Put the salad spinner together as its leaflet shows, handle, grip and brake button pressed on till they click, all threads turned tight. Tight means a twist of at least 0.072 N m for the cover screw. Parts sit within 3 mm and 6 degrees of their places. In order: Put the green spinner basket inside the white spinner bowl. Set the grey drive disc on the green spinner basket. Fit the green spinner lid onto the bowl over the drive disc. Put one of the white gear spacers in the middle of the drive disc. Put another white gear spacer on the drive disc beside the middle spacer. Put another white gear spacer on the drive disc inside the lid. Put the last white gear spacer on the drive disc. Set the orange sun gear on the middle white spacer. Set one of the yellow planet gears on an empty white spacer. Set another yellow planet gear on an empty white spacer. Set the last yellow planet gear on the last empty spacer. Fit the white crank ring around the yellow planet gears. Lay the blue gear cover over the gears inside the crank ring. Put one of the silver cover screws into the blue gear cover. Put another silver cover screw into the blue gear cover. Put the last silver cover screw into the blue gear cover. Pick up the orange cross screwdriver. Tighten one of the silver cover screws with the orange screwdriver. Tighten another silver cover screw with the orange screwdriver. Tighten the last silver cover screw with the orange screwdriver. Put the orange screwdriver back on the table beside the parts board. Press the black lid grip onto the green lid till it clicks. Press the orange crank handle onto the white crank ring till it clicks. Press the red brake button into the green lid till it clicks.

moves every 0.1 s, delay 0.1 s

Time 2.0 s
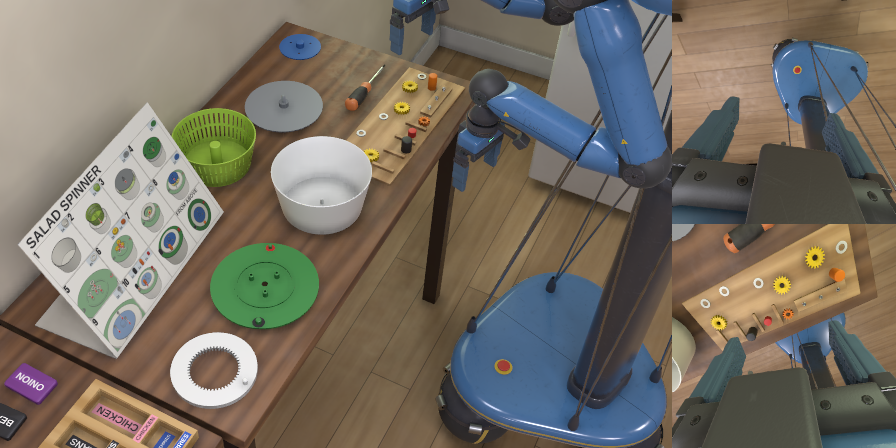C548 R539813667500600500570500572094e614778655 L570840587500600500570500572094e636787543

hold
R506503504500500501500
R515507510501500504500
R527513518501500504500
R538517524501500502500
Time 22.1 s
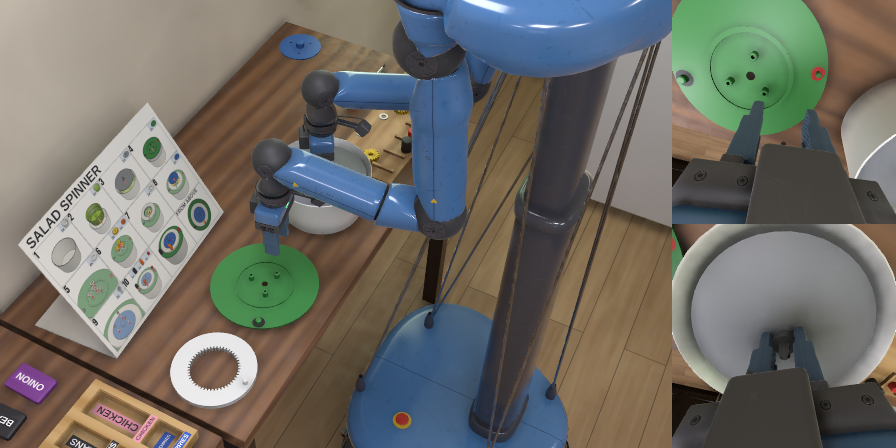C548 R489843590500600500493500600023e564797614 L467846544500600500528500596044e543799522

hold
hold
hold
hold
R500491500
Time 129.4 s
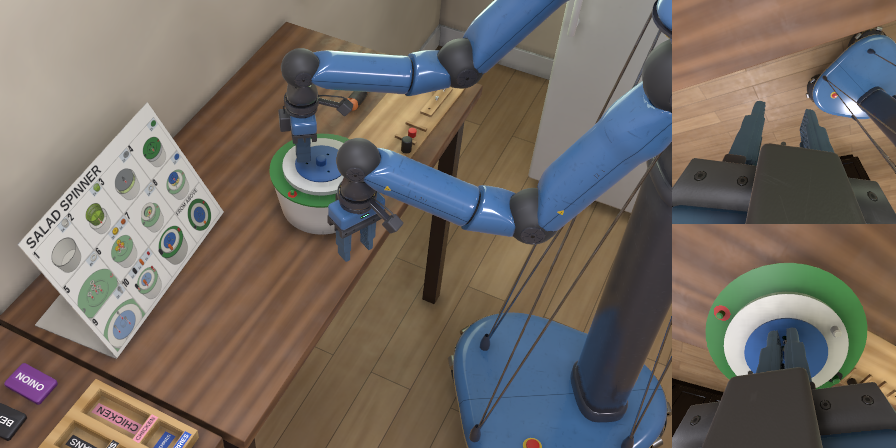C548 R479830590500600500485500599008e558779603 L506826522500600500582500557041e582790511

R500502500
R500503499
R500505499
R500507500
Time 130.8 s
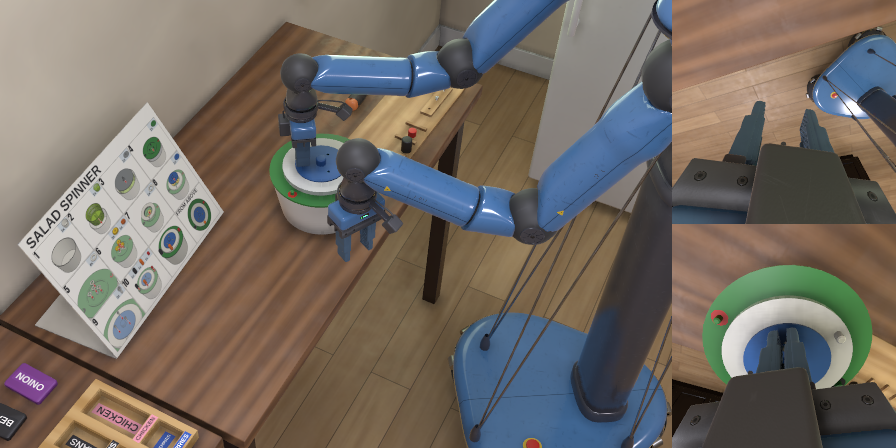C548 R479833589500600500485500599008e558779603 L506826522500600500582500557041e582790511

hold
R501499500
R501499501
hold
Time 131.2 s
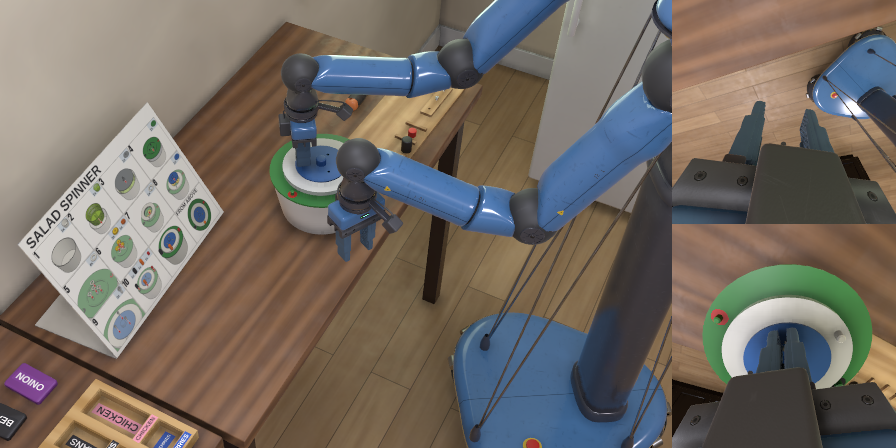C548 R479833589500600500485500599008e558779603 L506826522500600500582500557041e582790511

R500500501
R499500501
hold
R500500499
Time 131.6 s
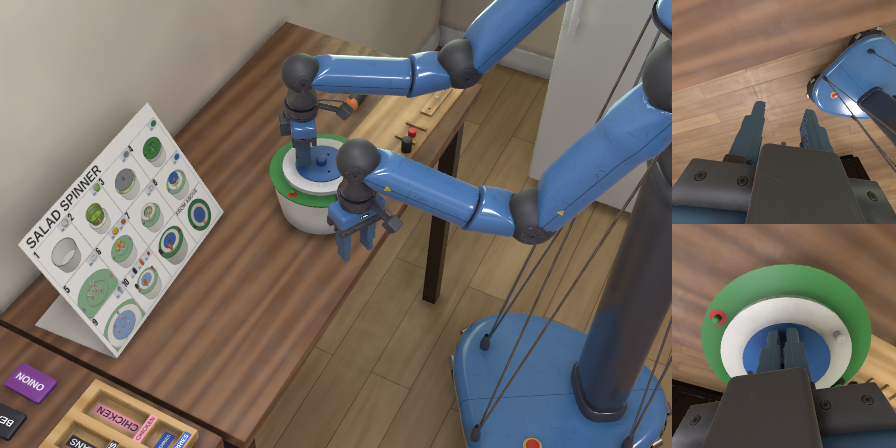C548 R479833590500600500485500599008e558779603 L506826522500600500582500557041e582790511

hold
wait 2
R501500500500500500510
R500500500500500500508
R500500500
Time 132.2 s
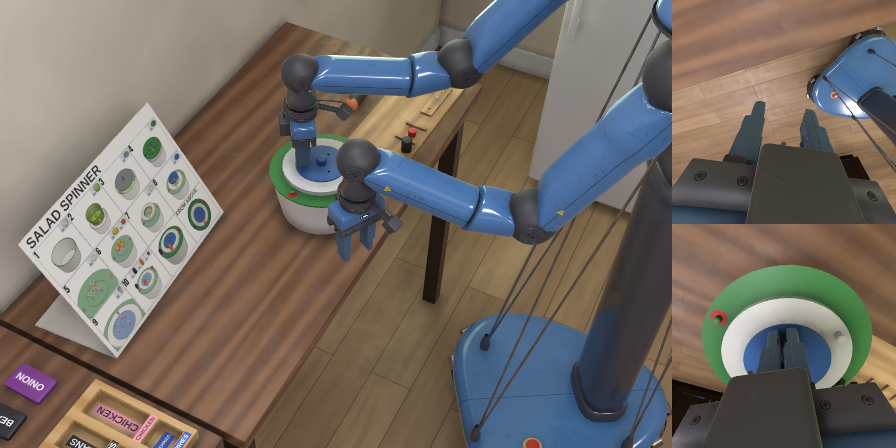C548 R479833589500600500485500599008e558779603 L506826522500600500582500557041e582790511

hold
hold
hold
R500497500
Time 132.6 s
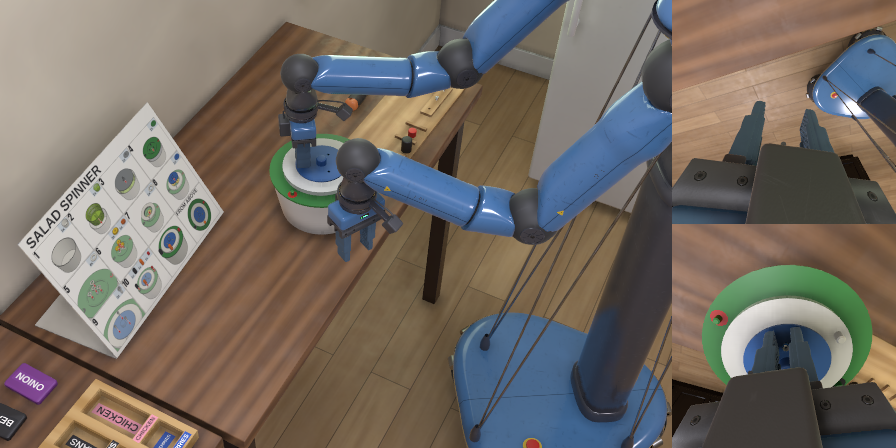C548 R479833589500600500485500599016e558779603 L506826522500600500582500557041e582790511

R500493500
R504488504500503500504
R511484512500507500500
R521487523500512500500
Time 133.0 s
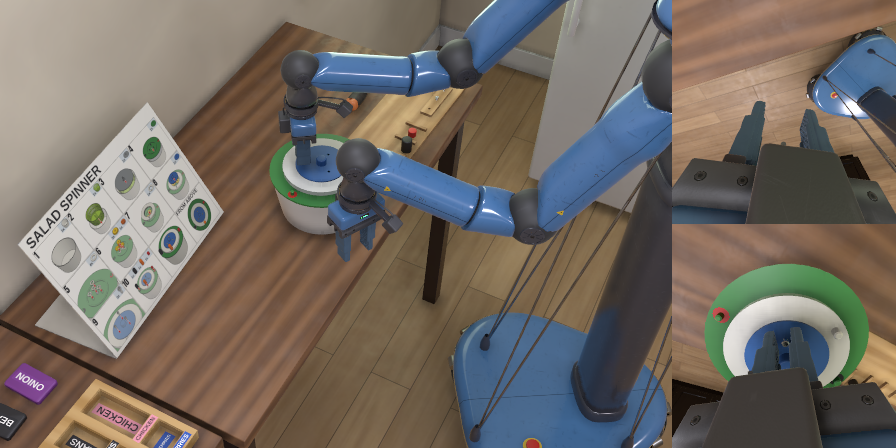C548 R480830591500600500489500599016e559780604 L506826522500600500582500557041e582790511

R532497535500519499500
R540506543500524499500
R543510547500525500500
R543512547500526500500
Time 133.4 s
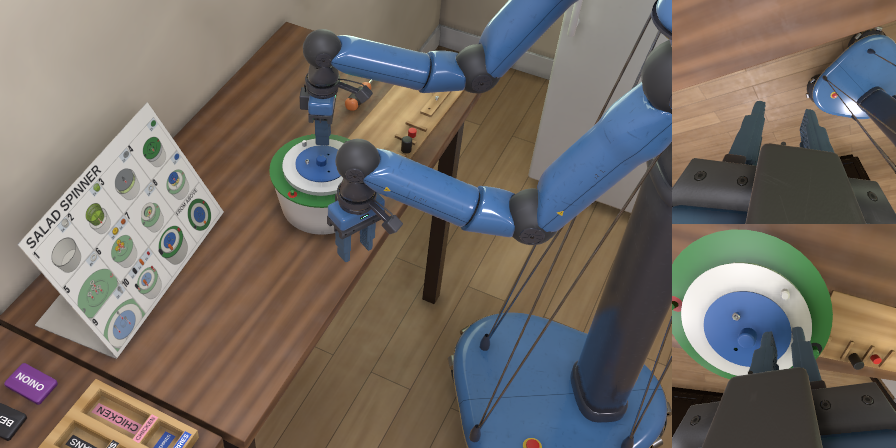C548 R492829604500600500514500599020e570788610 L506826522500600500582500557041e582790511

R543514547500526499500
R542514546500526499500
R542515547501526500500
R543515547501526500500
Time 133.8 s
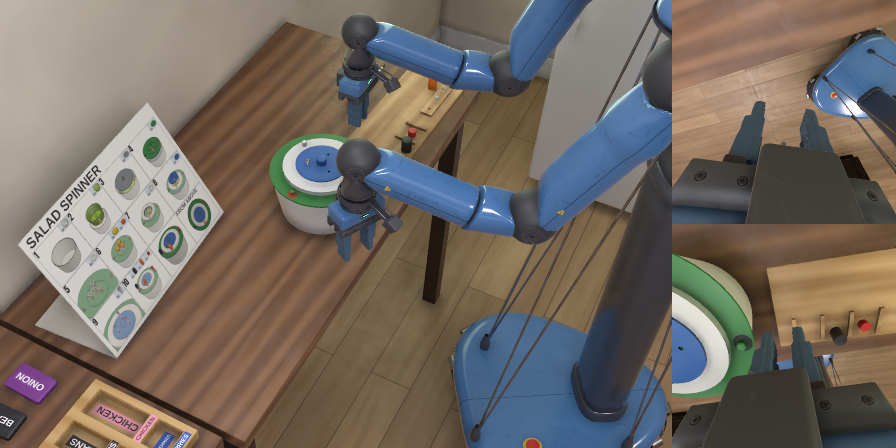C548 R512835628500600499555501583020e591796617 L506826522500600500582500557041e582790511

R543515547500526499500
R542515546500525499500
R542515547501525500500
R541516547501526500500
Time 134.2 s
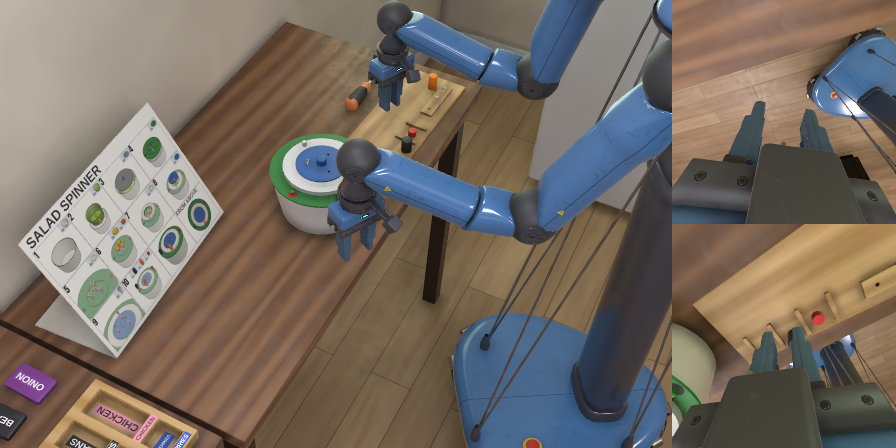C548 R531842649500600499583501556020e604799618 L506826522500600500582500557041e582790511

R541517547501526499500
R541517545501525499500
R539518543501524500500
R532518537501520500500
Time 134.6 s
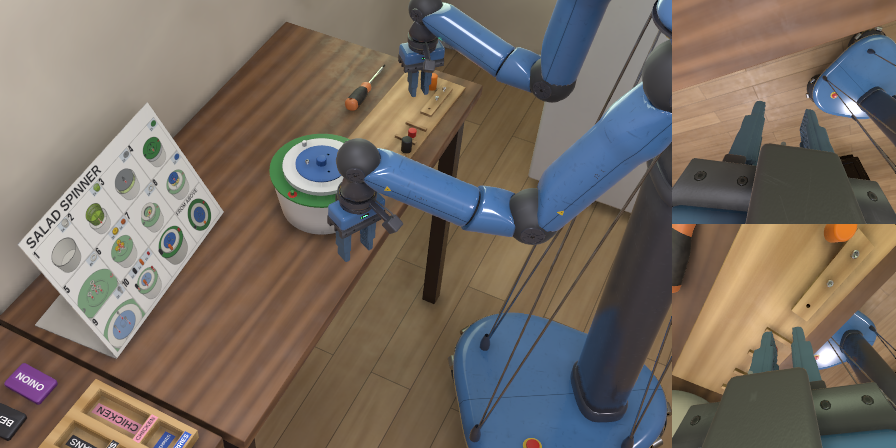C548 R549849669500600499598500520020e610799618 L506826522500600500582500557041e582790511

R523517527501514499500
R513513516501508499500
R505506507
hold
